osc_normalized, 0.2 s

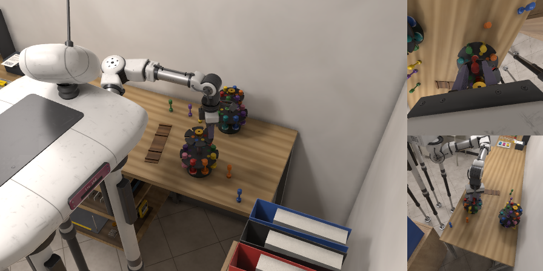R 631 -178 204, 0 -1 -100, -82 -58 0, 32. Base. Camera -402 -706 1256, 65 35 -68, 48 -88 0

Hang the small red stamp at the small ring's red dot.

[0.002, -0.001, -0.005, 0.000, 0.000, 0.000, 0.39, 0.000, 0.000, 0.000]
